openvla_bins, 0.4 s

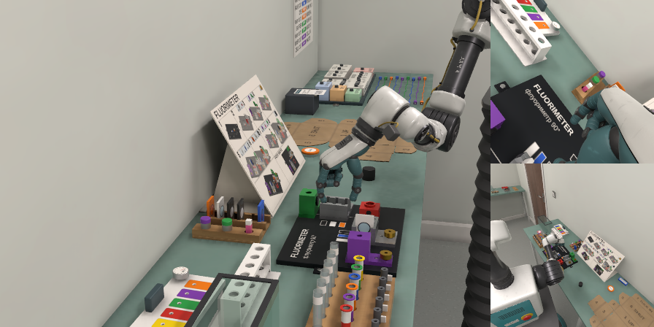R 205 73 1472, 3 94 34, -99 6 -8, 32, tips 15 14 124, 15 79 125, 7 44 74, -10 40 66, -21 39 59. Base. Camera 670, -3 -94 -34

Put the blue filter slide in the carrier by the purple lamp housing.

97 124 144 126 75 109 86 128 128 128 128 128 128 128 128 128 128 128 128 128 128 129 128 128 128
